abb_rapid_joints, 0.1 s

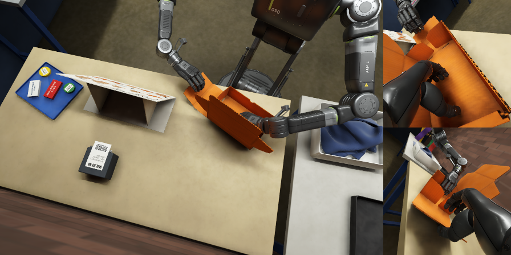R joints 47 64 -67 94 143 -49 -98, 413 -197 867, 13 49 -86, 6 87 50, 43, tips 15 17 124, 21 75 126, 4 75 126, -12 75 122, -28 77 109. L joints 58 37 -71 87 95 -63 -59, 445 92 817, 1 -1 -100, 12 99 -1, 74, tips 16 0 124, 21 -91 126, 4 -89 125, -12 -91 121, -27 -93 108. Torso joints 305. Base. Camera 866 85 1818, -26 -19 -95, -54 84 -2
T_ROB_R: MoveAbsJ [47.1,64.0,-67.5,94.4,143.4,-48.9,-97.7], vmax, fine, tool0;
T_ROB_R: g_MoveTo 42.6;
T_ROB_R: Set_thumb [14.9,17.5,124.1];
T_ROB_R: Set_index [20.9,74.8,125.6];
T_ROB_R: Set_middle [3.9,75.4,125.5];
T_ROB_R: Set_ring [-12.3,75.3,121.6];
T_ROB_R: Set_little [-27.6,77.4,109.3];
T_ROB_L: MoveAbsJ [58.2,36.6,-71.0,86.5,95.1,-63.3,-59.1], vmax, fine, tool0;
T_ROB_L: g_MoveTo 74.3;
T_ROB_L: Set_thumb [15.8,-0.4,124.2];
T_ROB_L: Set_index [20.6,-90.9,125.8];
T_ROB_L: Set_middle [4.5,-88.6,124.9];
T_ROB_L: Set_ring [-12.4,-90.9,121.3];
T_ROB_L: Set_little [-27.2,-92.6,107.7];
Set_torso [305.4];
Set_base [0.0,0.0,0.0];

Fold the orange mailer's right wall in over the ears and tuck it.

T_ROB_R: MoveAbsJ [53.7,64.5,-70.3,99.6,141.6,-46.1,-90.2], vmax, fine, tool0;
T_ROB_R: g_MoveTo 41.6;
T_ROB_R: Set_thumb [14.9,18.5,125.1];
T_ROB_R: Set_index [20.8,74.4,125.6];
T_ROB_R: Set_ring [-12.3,75.4,121.6];
T_ROB_R: Set_little [-27.6,77.5,109.3];
T_ROB_L: MoveAbsJ [57.3,36.3,-71.6,85.5,94.6,-62.8,-60.0], vmax, fine, tool0;
T_ROB_L: g_MoveTo 59.6;
T_ROB_L: Set_thumb [14.8,-7.0,125.0];
T_ROB_L: Set_index [20.6,-88.6,126.0];
T_ROB_L: Set_middle [4.0,-89.2,125.6];
T_ROB_L: Set_ring [-12.4,-91.1,121.3];
T_ROB_L: Set_little [-27.2,-91.7,107.7];
Set_torso [304.1];
Set_base [0.0,0.1,0.0];
